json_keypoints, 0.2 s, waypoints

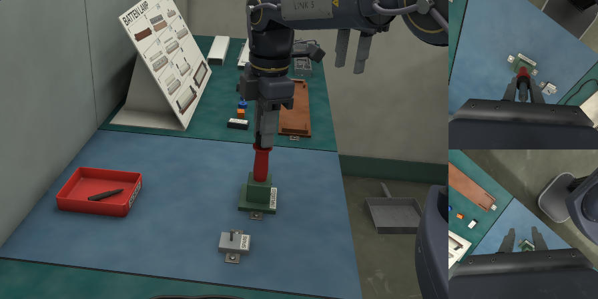R 298 -355 232, 0 0 -100, -72 69 0, 35. L 449 -194 140, 0 0 -100, -43 90 0, 25. Base. Camera 432 561 524, 10 -87 -48, -99 -14 4
{"right": {"points": [298.6, -355.2, 352.5, 318.3, -373.9, 232.4, 278.7, -335.7, 232.6]}, "left": {"points": [449.4, -194.0, 259.9, 439.1, -173.7, 139.9, 458.7, -214.6, 139.9]}, "base": [0.0, 0.0, 0.000]}

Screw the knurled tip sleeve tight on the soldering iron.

{"right": {"points": [298.4, -355.0, 352.6, 318.2, -373.9, 232.5, 278.6, -335.7, 232.6]}, "left": {"points": [449.0, -193.9, 259.0, 448.4, -183.6, 139.1, 448.1, -203.9, 139.0]}, "base": [0.0, 0.1, 0.000]}
